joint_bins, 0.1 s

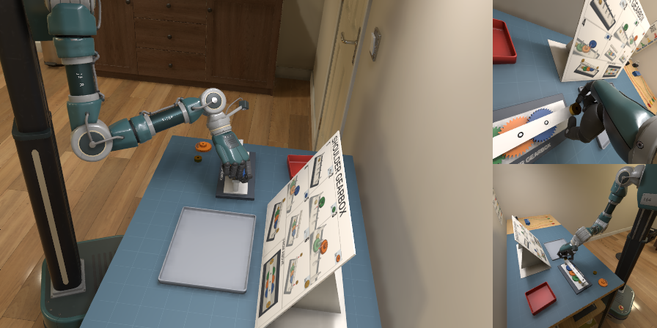R joints -3 17 -1 108 -18 -93 70, 428 -332 61, -1 0 -100, 35 -94 0, 18, tips 17 24 107, 17 69 108, 7 44 66, -10 41 58, -22 41 52. Torso joints 826. Base. Camera 85 -1275 801, 30 77 -57, 94 -32 7

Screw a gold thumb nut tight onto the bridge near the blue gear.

118 145 129 132 154 155 102 48 128 128 128 128 128 128 128 128 130 128 128 128 127 129 127 128 128 128 128
